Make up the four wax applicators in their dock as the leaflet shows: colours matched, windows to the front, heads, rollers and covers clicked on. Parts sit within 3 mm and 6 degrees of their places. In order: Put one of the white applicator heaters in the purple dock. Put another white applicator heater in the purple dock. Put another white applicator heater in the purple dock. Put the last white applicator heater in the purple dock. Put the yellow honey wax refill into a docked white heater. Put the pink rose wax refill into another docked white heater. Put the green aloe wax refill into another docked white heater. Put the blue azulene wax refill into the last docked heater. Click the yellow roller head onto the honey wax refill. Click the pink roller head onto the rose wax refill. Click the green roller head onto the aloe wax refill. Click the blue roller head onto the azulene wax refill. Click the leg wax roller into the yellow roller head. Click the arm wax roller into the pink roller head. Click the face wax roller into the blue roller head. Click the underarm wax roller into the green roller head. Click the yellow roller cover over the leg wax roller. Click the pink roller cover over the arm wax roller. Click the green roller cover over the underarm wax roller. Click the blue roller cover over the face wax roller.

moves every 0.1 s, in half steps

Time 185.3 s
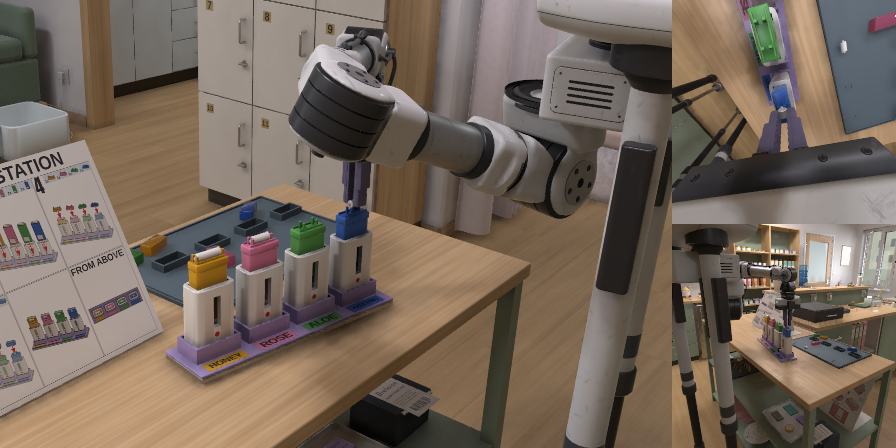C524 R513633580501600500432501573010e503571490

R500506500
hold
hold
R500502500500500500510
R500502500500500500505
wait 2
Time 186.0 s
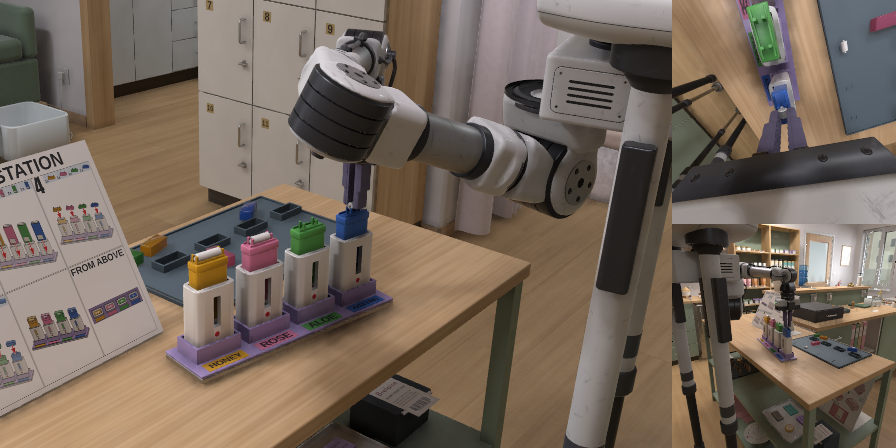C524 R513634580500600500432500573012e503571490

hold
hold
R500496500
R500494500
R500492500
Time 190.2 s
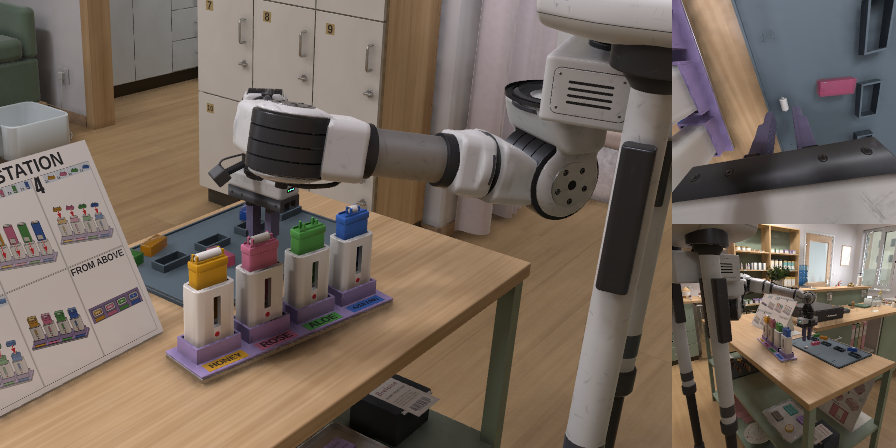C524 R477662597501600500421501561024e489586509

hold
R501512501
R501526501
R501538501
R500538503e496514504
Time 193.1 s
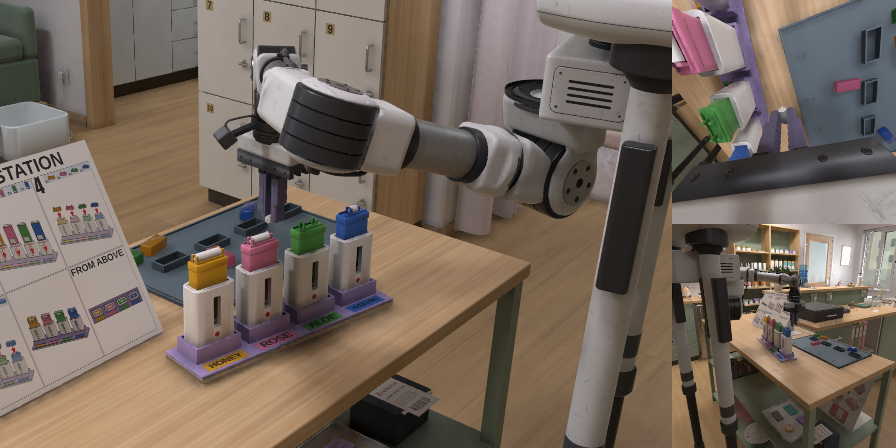C524 R482641580500600500425500566010e502574490

R520426419499510499500e564478431
R520432419499510499500e564486434
R519450423499510499500e561494440
R515474433500508500500
R509502456
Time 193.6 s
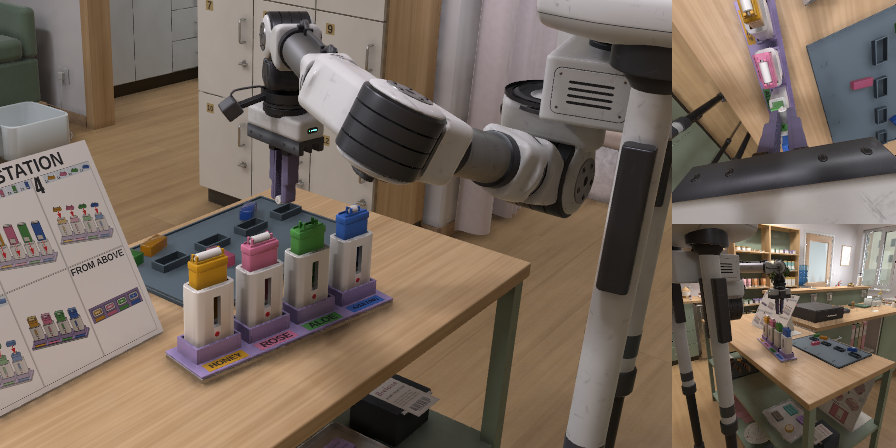C524 R486625559500600500432500573010e517572474

R505520477499502499500
R501520493499502499500
R500510497
hold
hold
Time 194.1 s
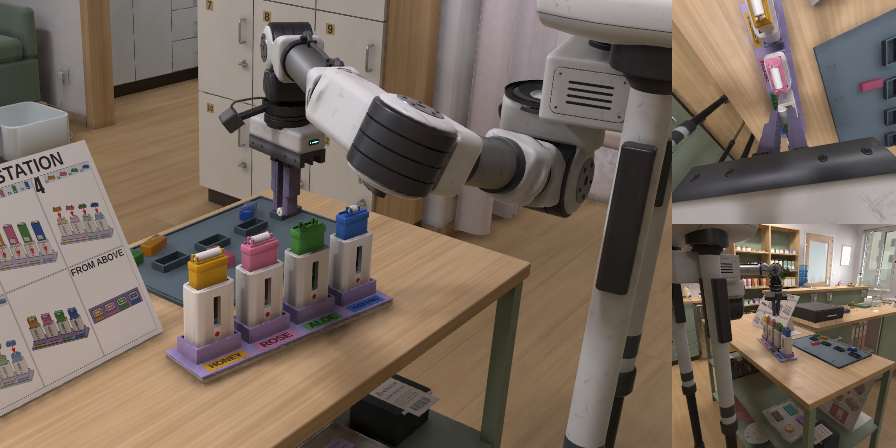C524 R487628556501600500433501574010e519574472

hold
R506502506
R511504511
R519508518
R524510524
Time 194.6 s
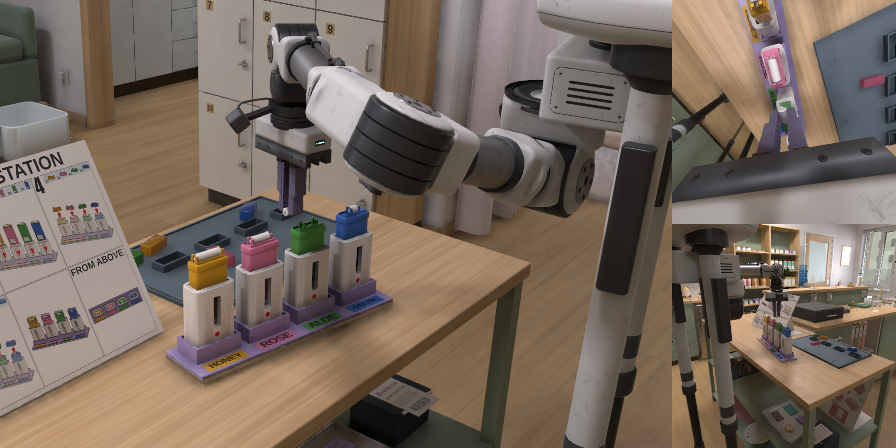C524 R490629559501600500433501574010e518574473

R529512525
R529510525
R523508520
R516508515
R509510508
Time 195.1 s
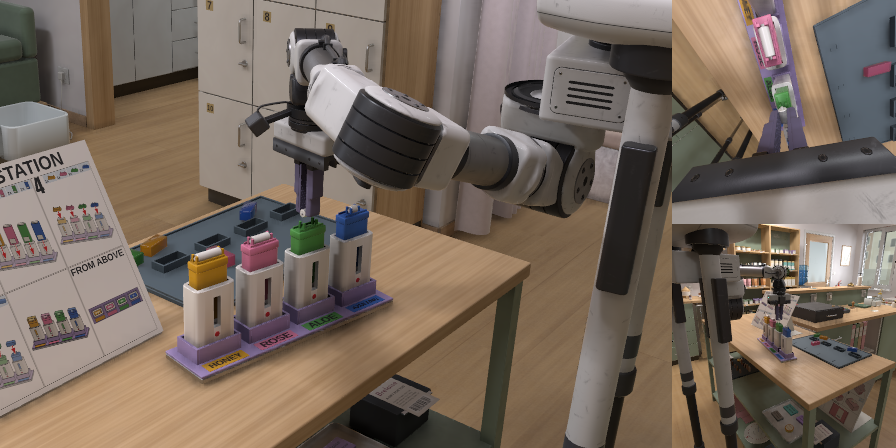C524 R495632564501600500433501574010e515573475

R504512504
R500514500e501500499
R500516500
R499516499
R499512501
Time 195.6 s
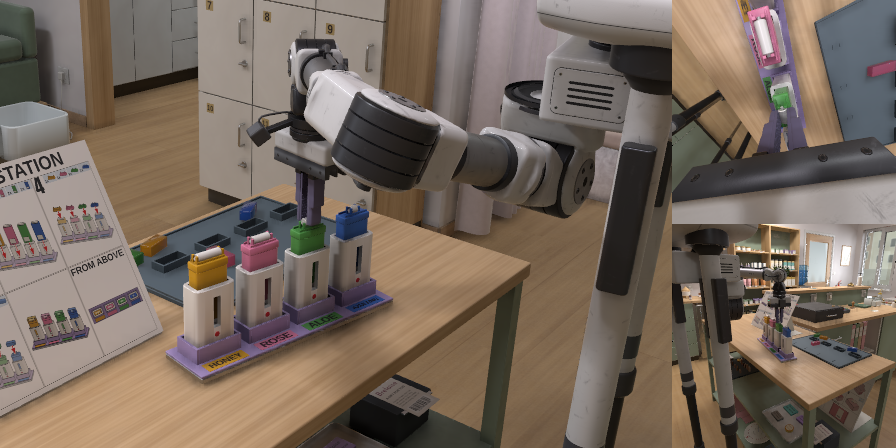C524 R496635564501600500433501574010e515574476

R499506501
R500502500
hold
hold
hold
R500500500500500500510
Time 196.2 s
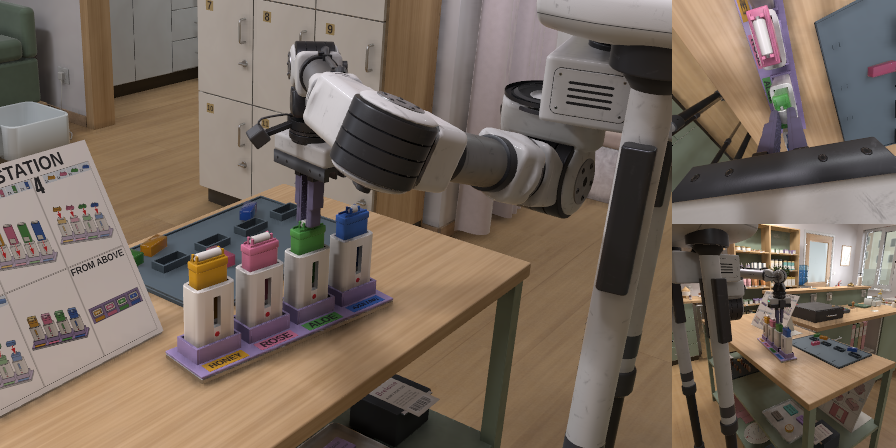C524 R496636564501600500433501574010e514574475

R500500500500500500505
hold
hold
R500496500
R500488500
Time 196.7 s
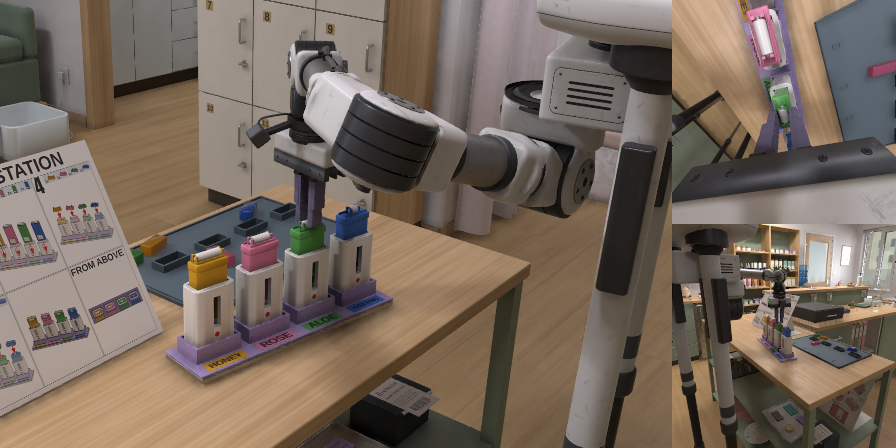C524 R496635564501600500433501574015e514574475

R500486500
R500488500
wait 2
R500500500
R500500500500500500484
hold
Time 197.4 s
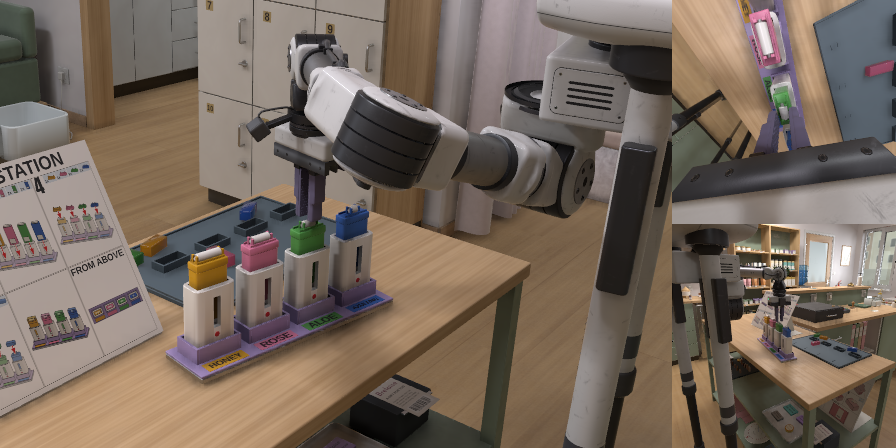C524 R496633564501600500433501574015e515573476

hold
hold
hold
hold
R500502500
R500508500
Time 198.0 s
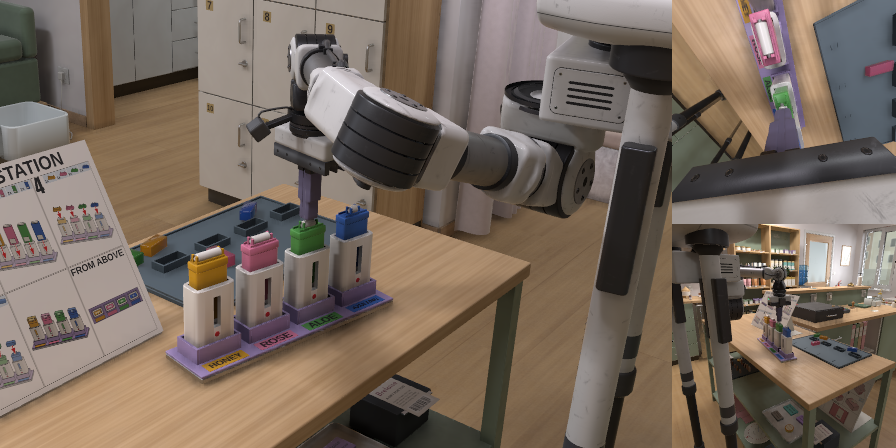C524 R496633564501600500433501574000e515573476

R500514500
R500516500
R500522500
R500530500
R500534500
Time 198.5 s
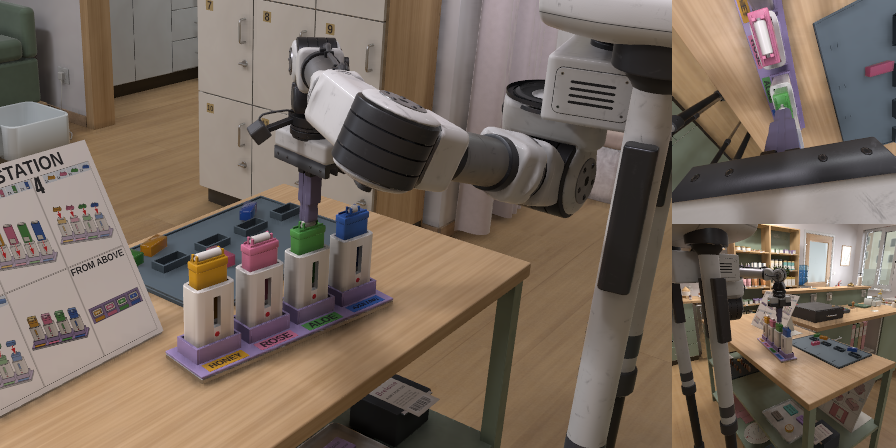C524 R496634564500600500433500574000e514574476

hold
hold
R500518500
R500502500
R496486501
R492470506500498500500e502480507
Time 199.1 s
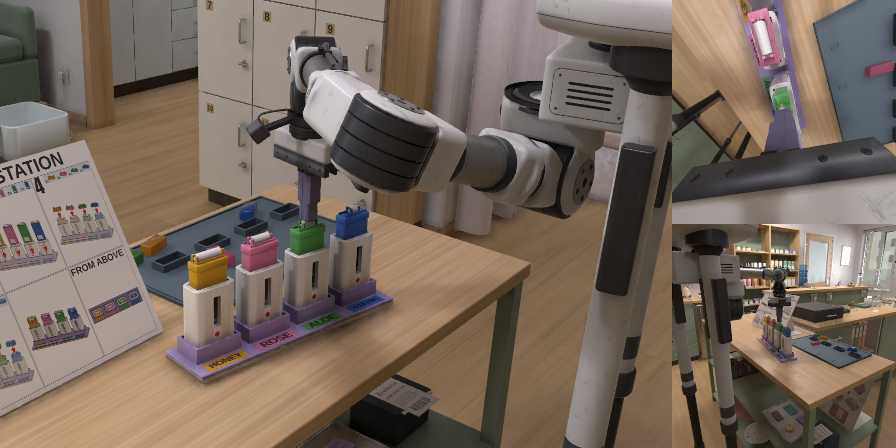C524 R495634564501600500433501574000e514574476

R475464520500494500500
R457472536500490500529
R433498552500488500500
R422520560500486500500e431534562
R417538565500484500500e427550566
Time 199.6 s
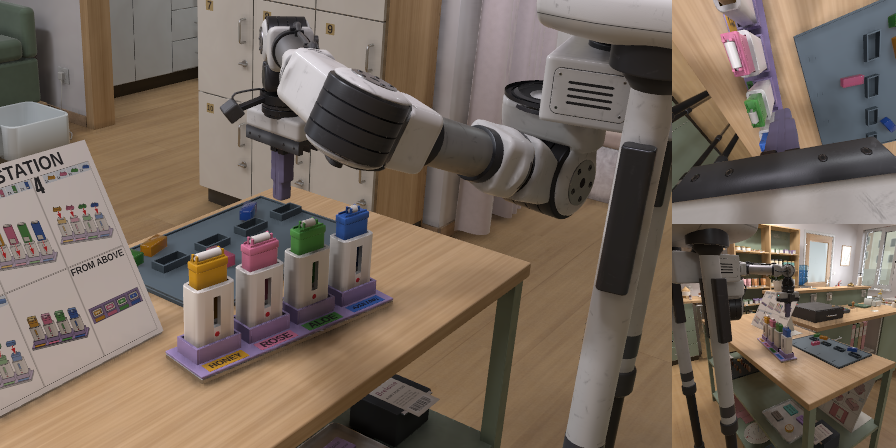C524 R483630574501600500427501568001e505572486

R416546566500484500500e436540572
R415548565501484501500e449526570
R416546563501484501500e453526574
R417546562500484503500e457526575
R417548565500486503500e460530578
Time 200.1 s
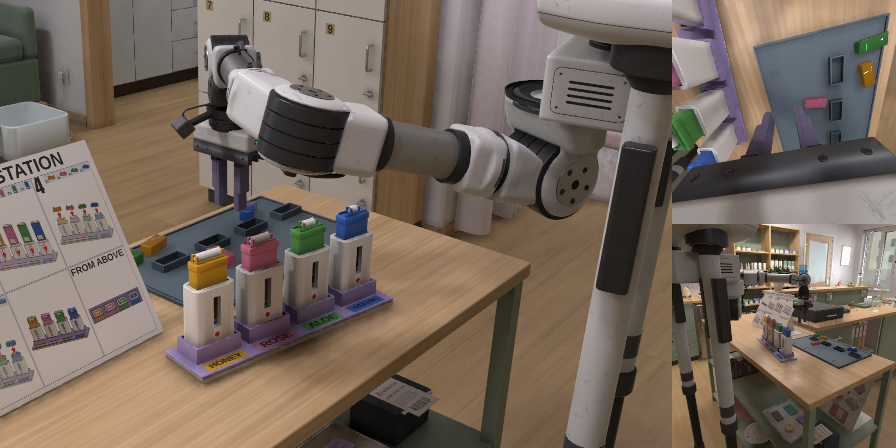C524 R463641590501600500418501558029e492581504

R417548565501486501500e464532580
R417548565501484501500e467534585
R416546563501484501500e471534589
R417546565501484501500e476536594
R417546562501484501500e481538596
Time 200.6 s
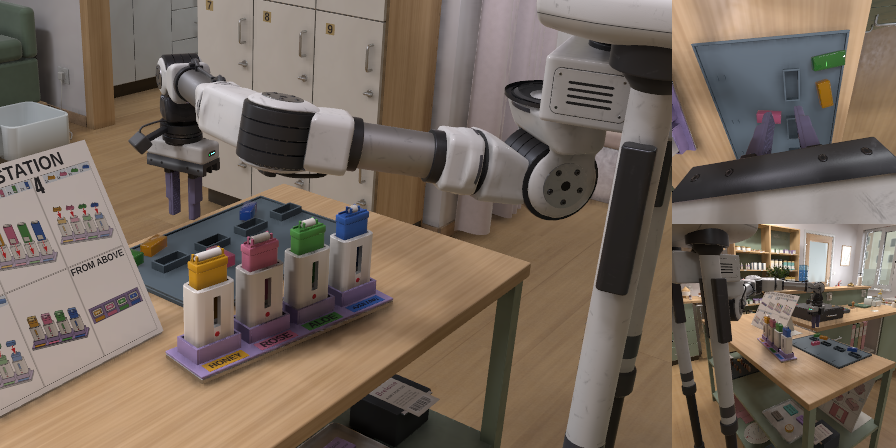C524 R442653606501600500411501546029e484589526

R423546559500486503500e487536599
R438536546500490503500
R458524534500492503500
R478512517
hold
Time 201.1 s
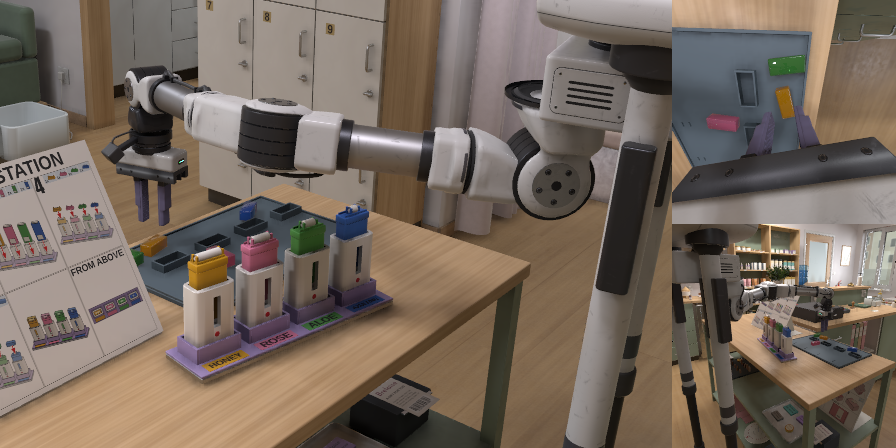C524 R429660616501600499408501539029e483596544

hold
hold
R499514499
R499528501
R500542500
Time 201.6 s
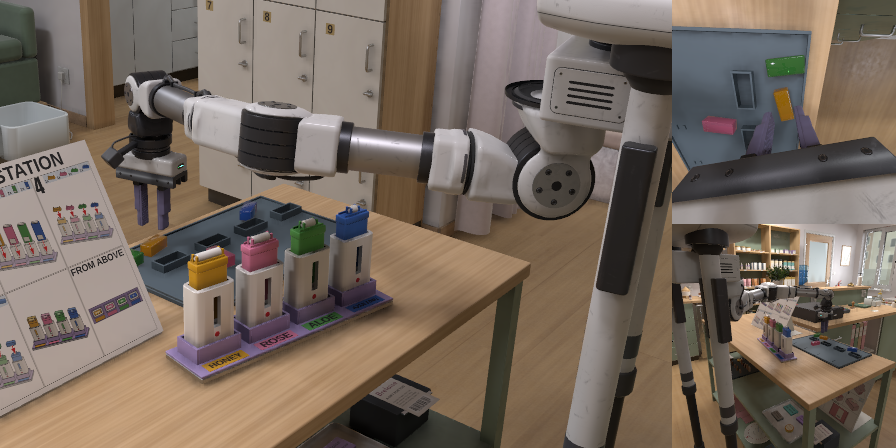C524 R429663616500600500408500538029e483597544

R500544500
R500542500
R499532501
R500522500
R500512500
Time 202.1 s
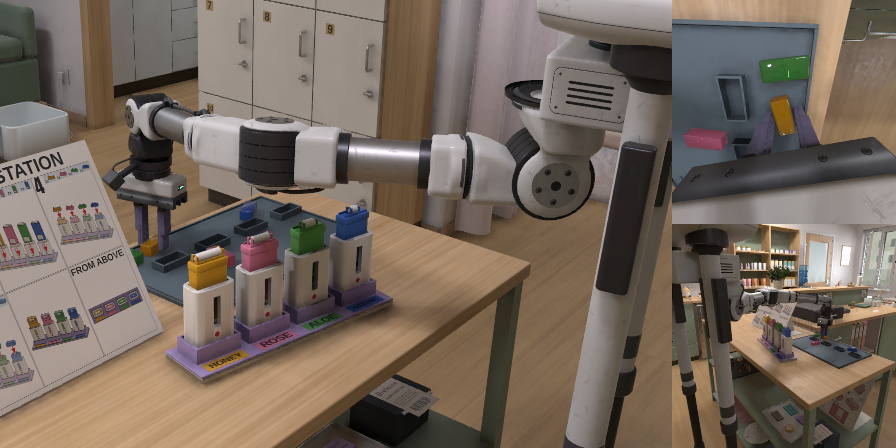C524 R429672616500600500408500539029e483602545

hold
hold
R500500500500500500471
hold
hold
hold
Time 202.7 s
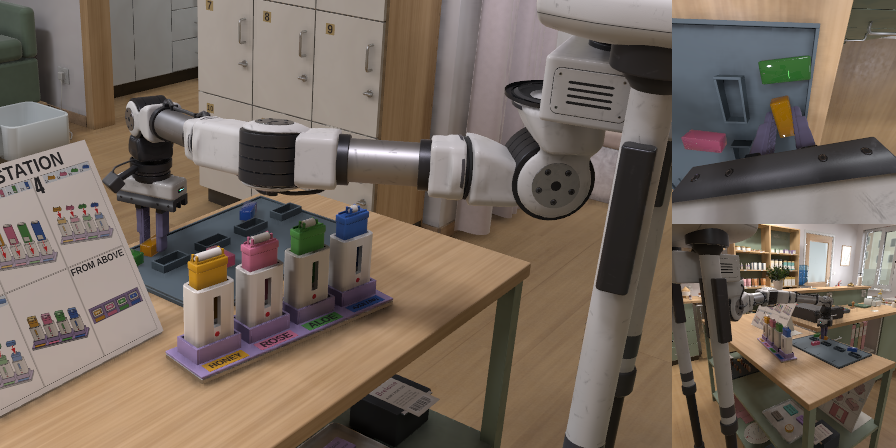C524 R429673616500600500408500539022e483603545

hold
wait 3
R503482497
R507460493500502500500e500470486
R521434473500504500500e501456453
R536422451500508500500e503448425
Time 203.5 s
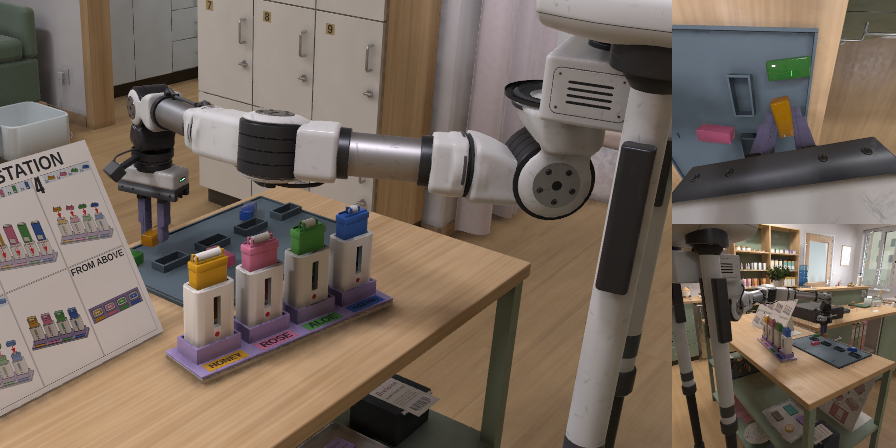C524 R429668615500600500408500539022e483598541

R549424430501510499500e507450404
R553436417500512497500e517454394
R555448406500514497500e523462391
R554452402499514499500e530466392
R550454398499514499500e538468392
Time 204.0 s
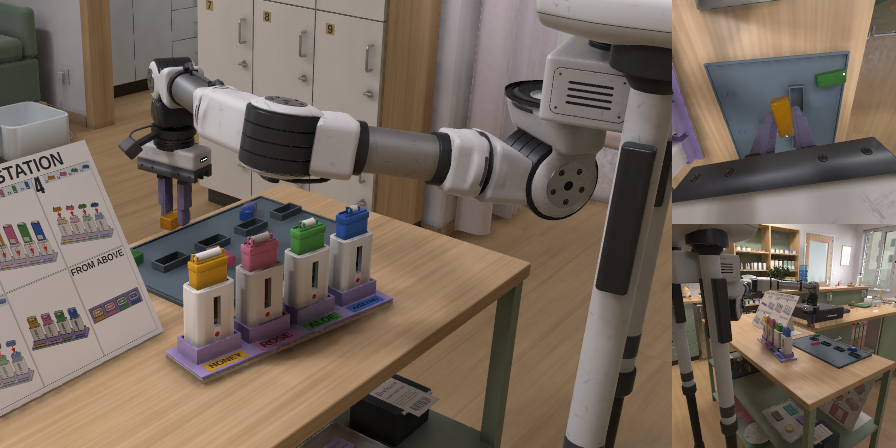C524 R443650594500600500413500549022e487587515

R545456396499514499500e544472398
R540456393500514497500e550474400
R533454392500514497500e554480405
R528454391499514499500e558480412
R524456389500516500500e563484416
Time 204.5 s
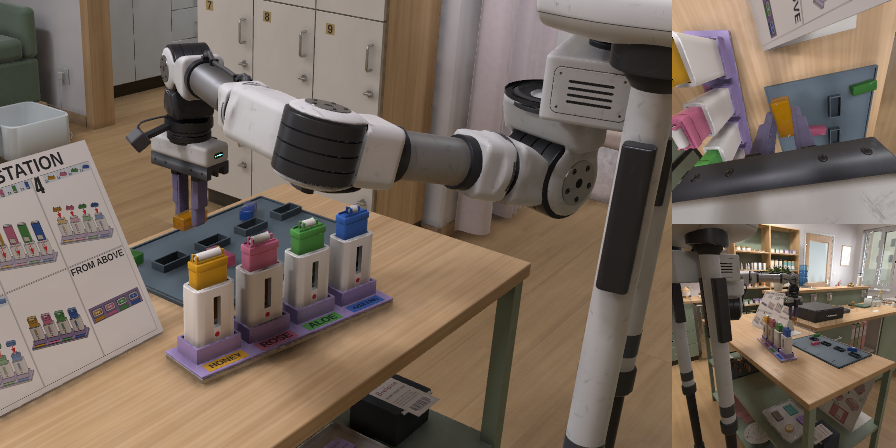C524 R451640571500600501419500558022e499581490

R517456388499514499500e564484423
R513454387499514499500e564486431
R507454387499514499500e563490438
R503456388500514500500e562492445
R497466394500512500500e552498456
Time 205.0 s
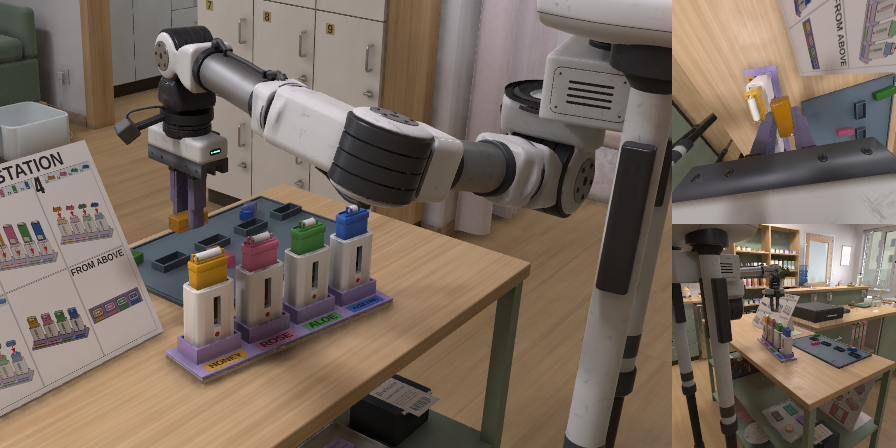C524 R455628543500600500427500568022e515578473

R496480404499512499500e543504464
R495502434499508499500e529508476
R495520462
R497520486500502500500
hold
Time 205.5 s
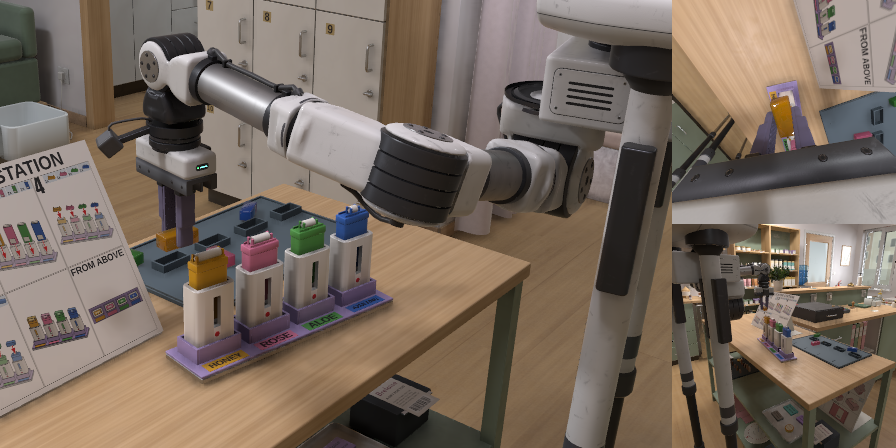C524 R454627525501600500431500573022e522580467

hold
hold
hold
R506502506503500500500
R511504511507500501500
R519508518514498503500
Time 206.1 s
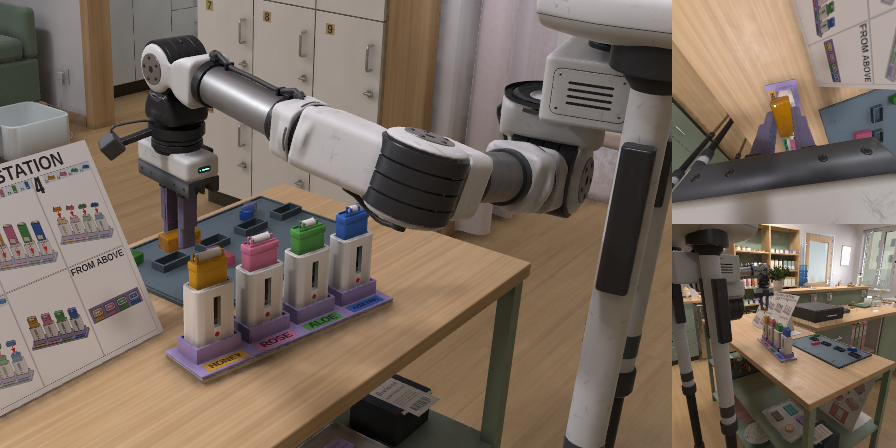C524 R454628526500600502432499573022e523581466

R526512522521498504500
R529514525524498504500
R529512525523500503500
R523508522517500503500
R517508517513500501500
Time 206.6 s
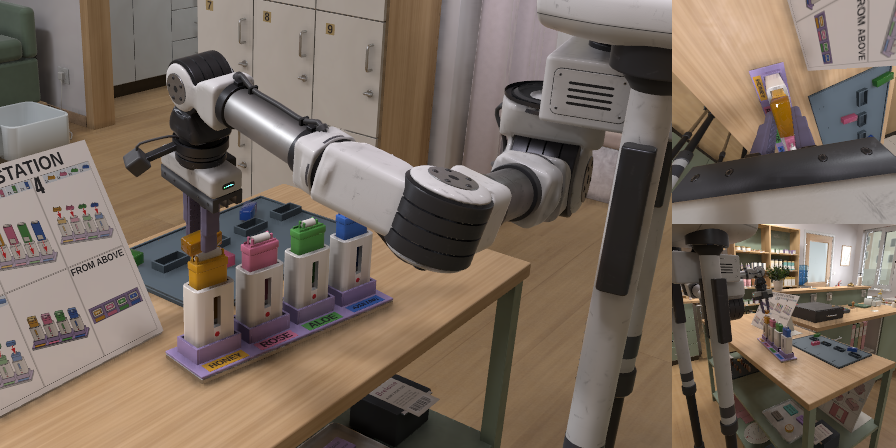C524 R461631532498598519431485571022e529589461

R509510508507500501500e511512491
R503514503e508502494
R501510501e503502497
R504504504499500501500e500502500
R504504504493500507500e504494499
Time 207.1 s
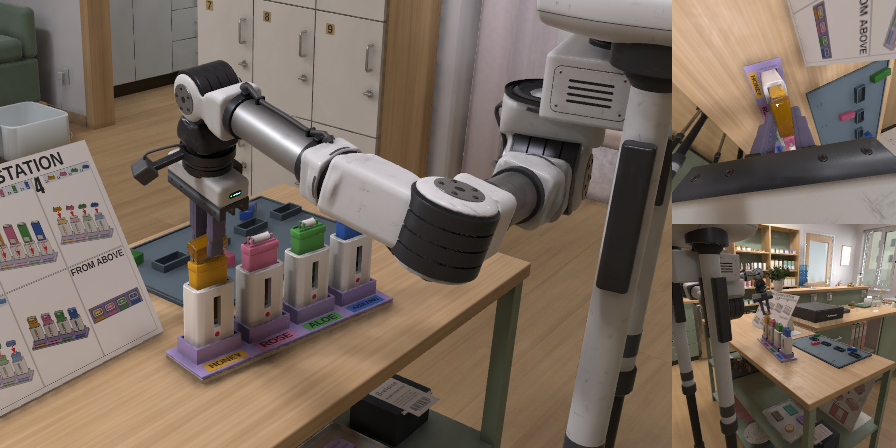C524 R462633534496597523432481570022e530591460

R504506501486500514500e506484500
R503506500483500517500
R504504499485500516500
R503504500487500513500
R500504500490500510500
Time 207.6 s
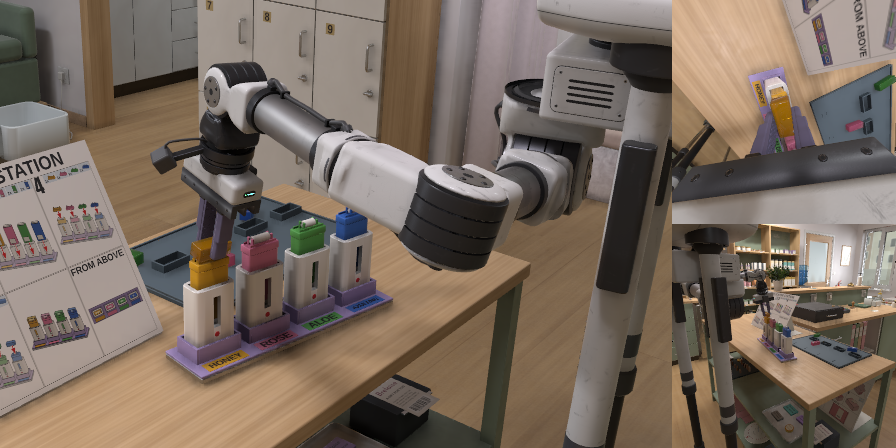C524 R463634534485598512434481572022e532587459

R494504500
R492502500
R492502500496500490500
R494504500491500480500e465480524
R496504501490500473500
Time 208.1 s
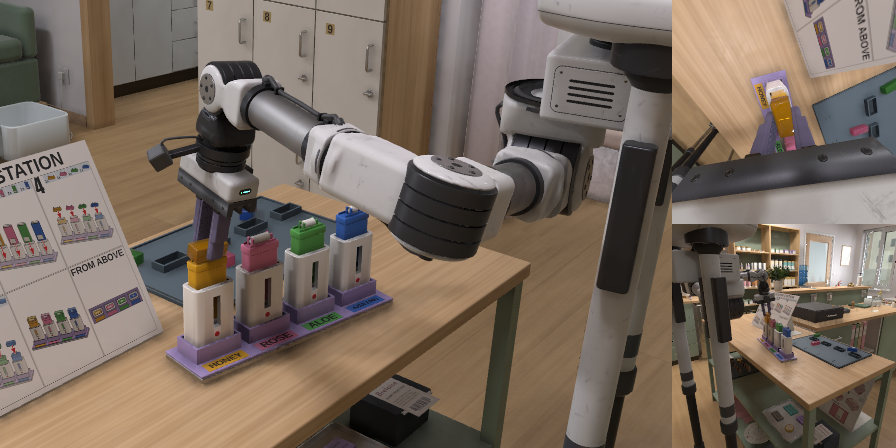C524 R462635534488599506433487574022e528585462

R499506501490498473500
R501506501493498482500
R504506499
hold
hold
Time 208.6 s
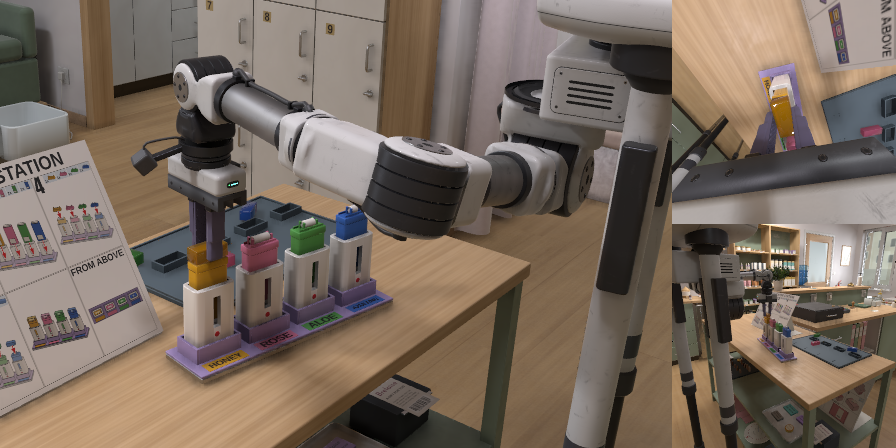C524 R462636534501600501432500573022e522583466

hold
R500512500
R500518500
R500524500
R500530500
R500530500
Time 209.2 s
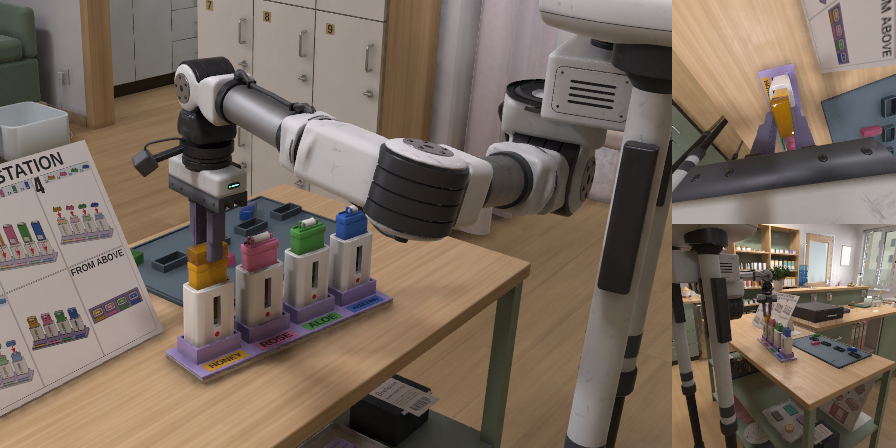C524 R462636534500600501432500573022e522583466

hold
hold
R500520500e501502499
R500510500e503494500
R500506500e503496500
R500502500501500499510e500502500
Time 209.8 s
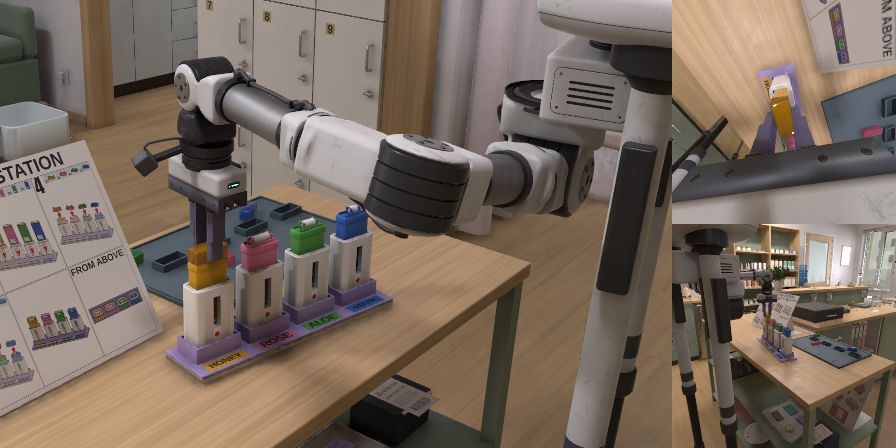C524 R462636534501600500432500573022e523582466

R500502500500500500507
hold
hold
R500496500
R500482500
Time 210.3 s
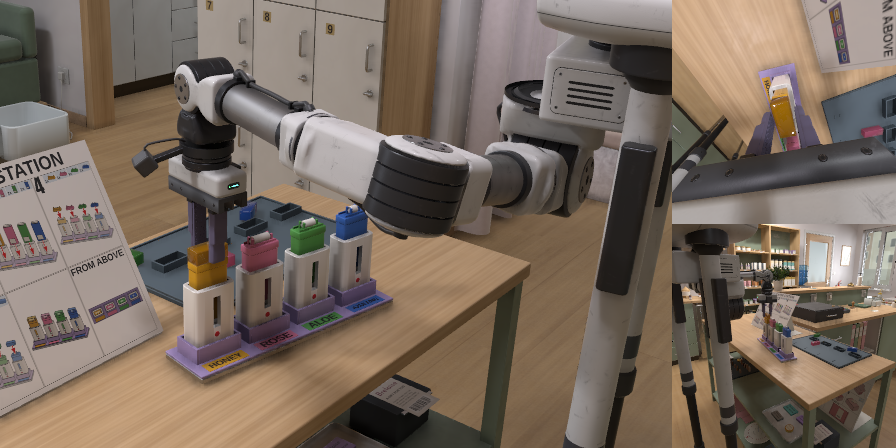C524 R462636534501600500432500573029e522582466

R499466504500504500500
R499448518500512500500
R499440535501522499500
R498456562500536500500e462480536
R495484585500550500512e447492546
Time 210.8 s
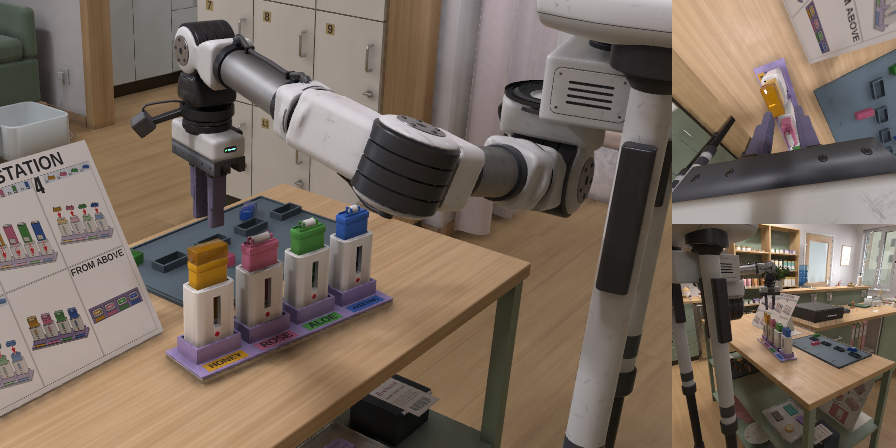C524 R462625540501600501443500582029e519578470

R493514599500558500500e436508555
R493534602500560500500e433522557
R494548600500558500500e434528562
R494554598500558500500e439530563
R494558595501556501500e444532563
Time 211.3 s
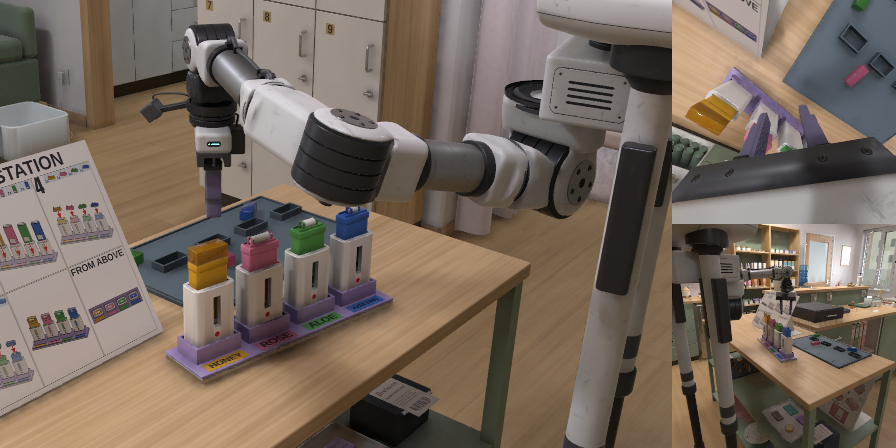C524 R461633565501600500490500599041e502582485

R494560595501556501500
R494560595501556501500
R494560592500556500500
R494560592500554500500
R494560592501554501500e463534578
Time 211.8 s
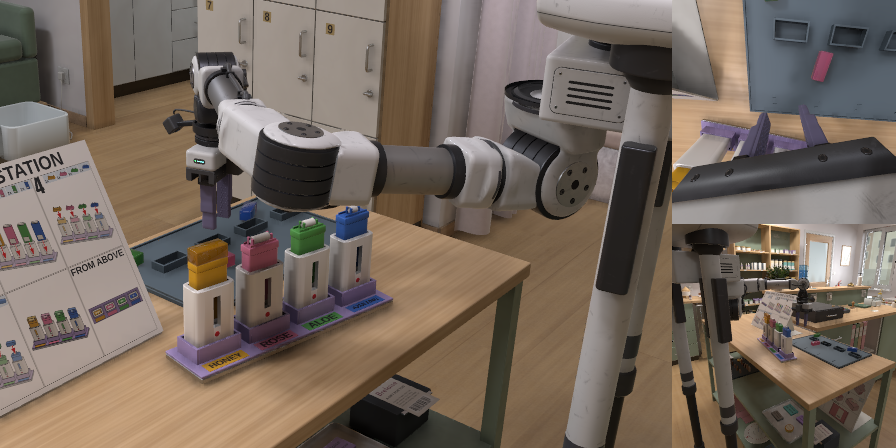C524 R460646586501600500533500594041e490592503

R494560592501554501500e468530578
R495556588501552501500e473530580
R497544569500540500500e482522561
R498530545500528500500
R499514521
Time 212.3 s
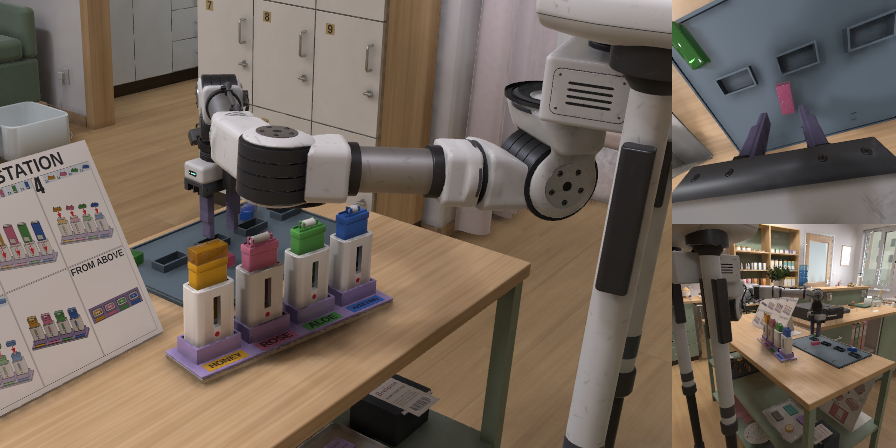C524 R459660607501600500570499572041e484598520

R500504508501504501500
hold
hold
R499512499500498500500
R499528499500496500500
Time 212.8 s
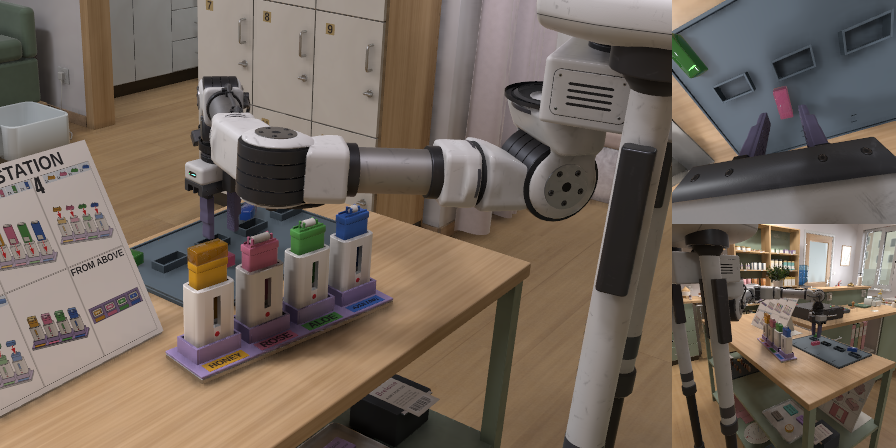C524 R459661608501600500571499570041e484599521

R499542499
R499546499
R500540500
R500530500
R500520500
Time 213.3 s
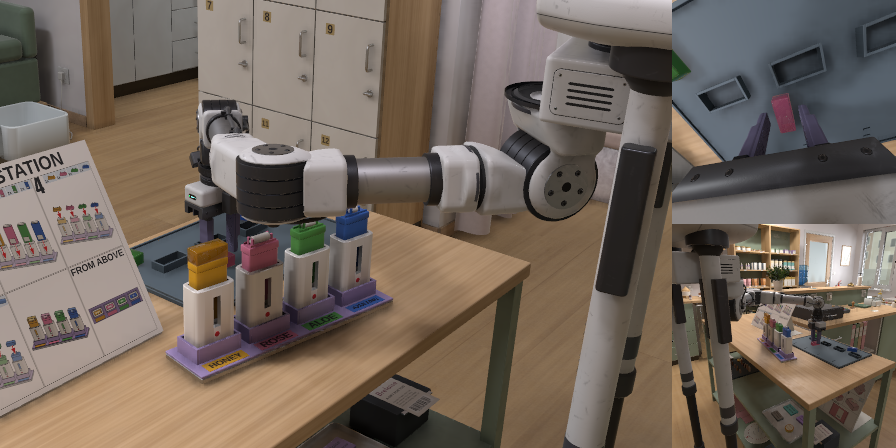C524 R458670608501600500570499571041e484604521

R500512500
hold
R500502500
R500500500500500500460
hold
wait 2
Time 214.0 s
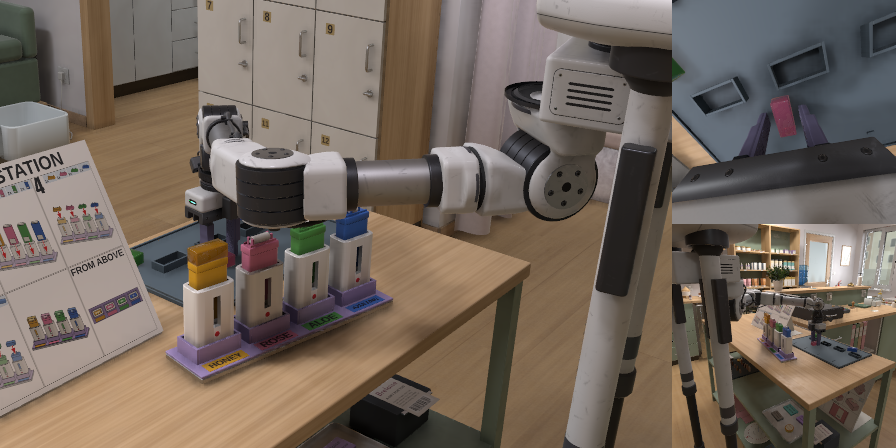C524 R459672608501600500570499571041e484605521

hold
hold
hold
hold
R500482497500498500500e500482497
R501460493500494500500
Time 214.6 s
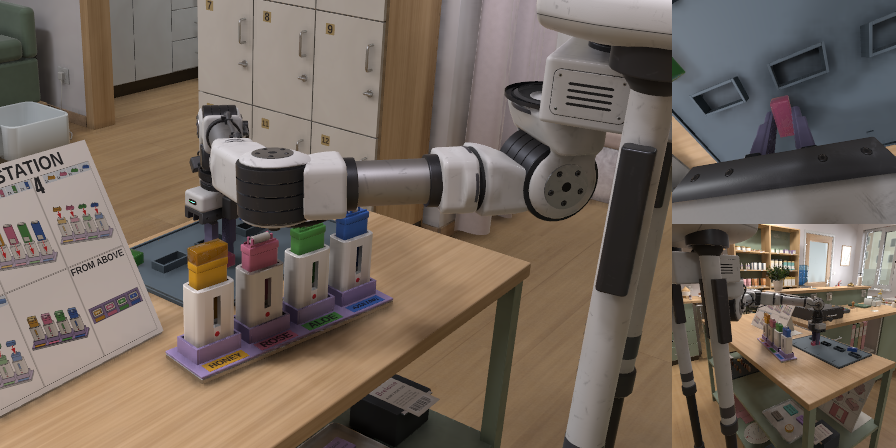C524 R459672608501600500570499571022e484605521

R504430476500484500500
R509412456500472500500
R512406433500458500500e520446436
R515416419500448500500
R517428408499442499500
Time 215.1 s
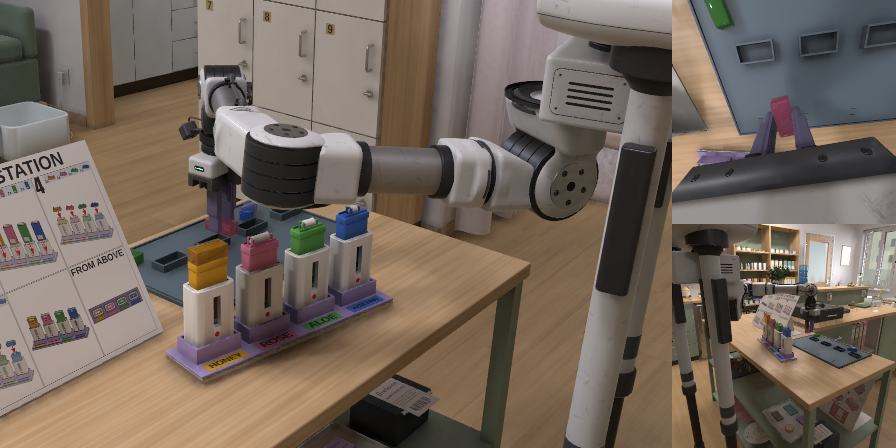C524 R460652596500600500548500588022e488593509

R517434402499438499500
R519440398499434499500e548462413
R519444395501432499500e557460413
R518446392501430499500
R518448392499430499500
